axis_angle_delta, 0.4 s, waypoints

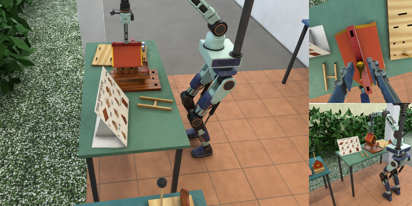R 638 -1 1081, -1 1 -100, -4 -100 0, 36. Base. Camera 740 1666 1903, -14 -76 -63, -99 15 4

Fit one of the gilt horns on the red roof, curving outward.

position: -0.5 -1.0 7.4; rotation: 0.00 -0.10 0.99 1.0
base: 0.0 0.0 0.0
